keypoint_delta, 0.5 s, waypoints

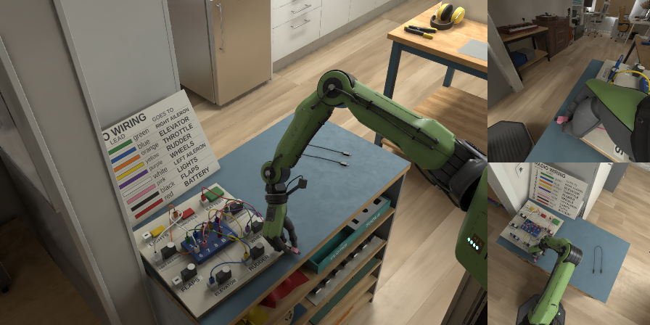R 89 1036 811, 45 87 -19, -58 12 -81, 3, tips 15 32 124, 16 56 125, 7 44 70, -10 40 62. Base. Camera 1941, -3 66 75, 100 4 0

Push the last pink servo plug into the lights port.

R495480501511490491518489498t500505498i501494498m500500499r500501498 B500500500
